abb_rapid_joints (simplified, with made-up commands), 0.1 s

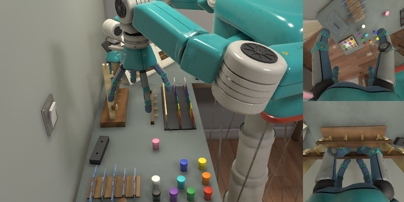R joints 41 76 -55 94 81 -73 -2, 437 -470 181, 4 -1 -100, 88 48 3, 26, tips 0 -20 123, 19 0 122, 0 19 123, -20 0 122. L joints 91 42 -62 93 -82 102 -19, 456 120 428, 0 0 -100, 1 -100 0, 126, tips 0 73 123, 73 0 123, 0 -73 123, -73 0 123. Torso joints 593. Base. Camera 593 751 812, -21 -82 -54, -96 27 -3
T_ROB_R: MoveAbsJ [41.1,76.5,-54.6,94.0,80.6,-73.0,-2.4], v10, fine, tool0;
T_ROB_R: g_MoveTo 25.7;
T_ROB_R: Set_thumb [0.0,-19.7,123.1];
T_ROB_R: Set_index [19.4,0.0,122.5];
T_ROB_R: Set_middle [0.0,19.3,123.0];
T_ROB_R: Set_ring [-19.9,0.0,122.4];
T_ROB_L: MoveAbsJ [90.7,42.2,-62.2,92.5,-81.5,101.9,-18.8], v10, fine, tool0;
T_ROB_L: g_MoveTo 126.1;
T_ROB_L: Set_thumb [0.0,72.7,123.1];
T_ROB_L: Set_index [72.8,0.0,123.1];
T_ROB_L: Set_middle [0.0,-72.8,123.1];
T_ROB_L: Set_ring [-72.8,0.0,123.1];
Set_torso [593.0];
Set_base [0.0,0.0,0.0];

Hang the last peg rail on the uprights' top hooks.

T_ROB_R: g_MoveTo 29.6;
T_ROB_R: Set_thumb [0.0,-22.0,123.0];
T_ROB_R: Set_index [21.2,0.0,123.5];
T_ROB_R: Set_middle [0.0,22.2,123.2];
T_ROB_R: Set_ring [-21.7,0.0,123.5];
